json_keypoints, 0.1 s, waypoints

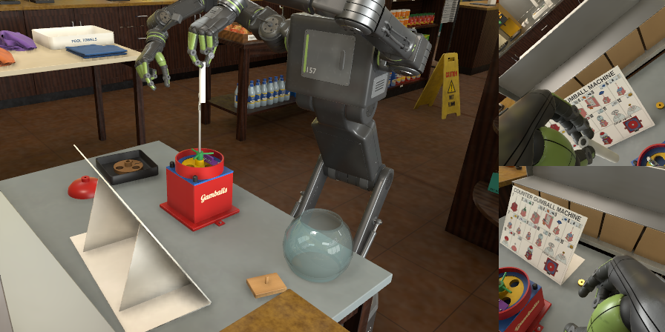R 379 -418 338, 1 49 -87, 100 -2 0, 22, tips 15 21 124, 15 73 125, 6 43 74, -10 41 66, -22 39 59. L 473 -156 466, 4 -5 -100, -97 22 -5, 6, tips 15 -35 124, 23 -56 125, 6 -57 125, -10 -43 56, -22 -42 51. Base. Camera 1319 616 722, -73 -53 -43, -60 80 5
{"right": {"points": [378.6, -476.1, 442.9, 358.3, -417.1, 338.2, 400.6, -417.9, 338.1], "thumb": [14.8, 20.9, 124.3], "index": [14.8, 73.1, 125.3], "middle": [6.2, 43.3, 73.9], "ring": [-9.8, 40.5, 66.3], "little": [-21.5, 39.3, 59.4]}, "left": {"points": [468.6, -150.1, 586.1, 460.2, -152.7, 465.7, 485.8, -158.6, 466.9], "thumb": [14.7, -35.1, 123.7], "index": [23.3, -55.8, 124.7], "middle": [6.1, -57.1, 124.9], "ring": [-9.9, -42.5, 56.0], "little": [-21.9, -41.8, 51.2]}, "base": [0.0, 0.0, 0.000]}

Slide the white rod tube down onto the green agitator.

{"right": {"points": [378.4, -476.5, 443.0, 358.1, -417.4, 338.4, 400.4, -418.2, 338.3], "thumb": [14.9, 20.5, 124.7], "index": [14.6, 72.7, 125.3], "middle": [6.1, 43.5, 74.3], "ring": [-9.8, 40.6, 66.4], "little": [-21.3, 39.3, 58.7]}, "left": {"points": [445.4, -181.8, 612.0, 440.2, -185.3, 491.7, 459.6, -189.8, 492.7], "thumb": [15.7, -50.0, 118.8], "index": [21.8, -48.8, 122.0], "middle": [6.1, -50.2, 122.0], "ring": [-10.0, -42.7, 55.8], "little": [-21.2, -41.0, 50.9]}, "base": [-0.2, 0.5, 0.000]}
